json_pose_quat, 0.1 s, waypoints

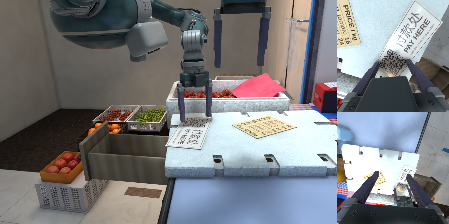R 392 -177 1134, -2 2 -100, -98 -19 1, 80. L 273 2 934, 3 -4 -100, -83 -56 0, 80. Camera 375 -784 1237, -22 91 -34, 97 22 -5
{"right": {"position": [0.392, -0.177, 1.134], "rotation": [0.003, -0.772, 0.635, 0.014], "gripper": 0.080}, "left": {"position": [0.273, 0.002, 0.934], "rotation": [0.013, 0.884, -0.466, 0.024], "gripper": 0.080}}

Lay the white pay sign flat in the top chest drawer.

{"right": {"position": [0.384, -0.175, 1.127], "rotation": [0.012, -0.759, 0.649, 0.047]}, "left": {"position": [0.272, 0.001, 0.927], "rotation": [0.014, 0.885, -0.465, 0.024]}}
